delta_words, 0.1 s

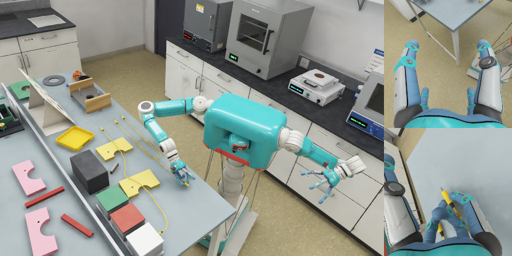R 64 1187 1051, 50 68 -53, -46 73 50, 67, tips 0 -98 105, 11 0 125, 0 -17 79, -11 0 124. L 650 1026 920, -77 62 -13, -46 -40 79, 126, tips 0 73 123, 73 0 123, 0 -73 123, -73 0 123. Base. Camera 1214, 5 61 79, 100 -8 0

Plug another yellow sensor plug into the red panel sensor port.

R right 23 near 30 cw 2i495500498m500500500r503500499 L right 0 B500500500
